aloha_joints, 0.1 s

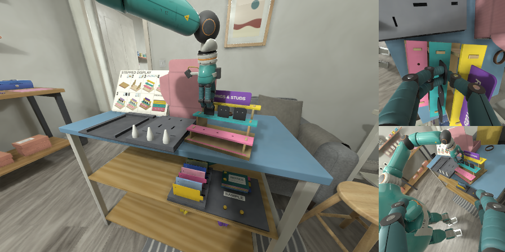R joints 71 62 -13 111 125 -82 97, 382 -94 411, -8 83 -55, 88 -20 -44, 126, tips 0 -75 146, 12 74 147, -12 74 147. L joints 99 77 -94 94 -91 64 57, 553 352 132, 24 7 -97, 93 27 25, 0, tips 0 13 147, 12 -3 143, -12 -3 143. Torso joints 466. Base. Head 46 23. Camera 171 66 250, 64 66 -40, 72 -70 0
[1.728, 1.343, -1.649, 1.649, -1.584, 1.125, 0.987, 0.00, 0.000, 0.013, 0.147, 0.012, -0.003, 0.143, -0.012, -0.003, 0.143, 1.231, 1.076, -0.227, 1.939, 2.175, -1.430, 1.688, 1.00, 0.000, -0.075, 0.146, 0.012, 0.074, 0.147, -0.012, 0.074, 0.147, 0.466, 0.000, 0.000, 0.000, 0.800, 0.409]

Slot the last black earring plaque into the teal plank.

[1.726, 1.341, -1.650, 1.648, -1.584, 1.124, 0.986, 0.01, 0.000, 0.015, 0.146, 0.012, -0.005, 0.143, -0.012, -0.005, 0.142, 1.234, 1.076, -0.227, 1.939, 2.175, -1.431, 1.689, 1.00, 0.000, -0.075, 0.146, 0.012, 0.074, 0.147, -0.012, 0.074, 0.147, 0.466, 0.000, 0.000, 0.000, 0.800, 0.409]
